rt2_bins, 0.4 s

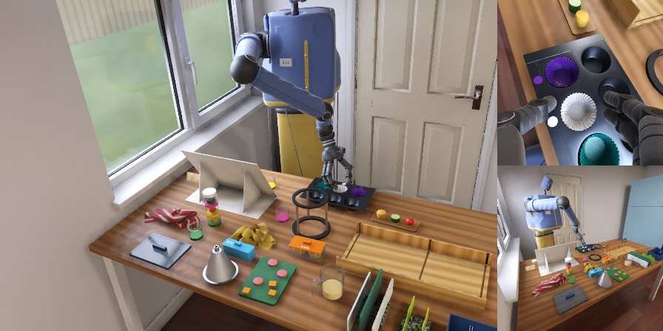R 585 227 71, 42 28 -86, 67 -74 8, 76, tips 0 -50 177, 15 48 178, -15 49 178. Base. Camera 2336 229 1132, -85 -21 -47, -19 98 -10

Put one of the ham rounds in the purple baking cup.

0 136 125 171 128 128 128 107 128 128 128 128 128 128 128 128 128 128 128 128
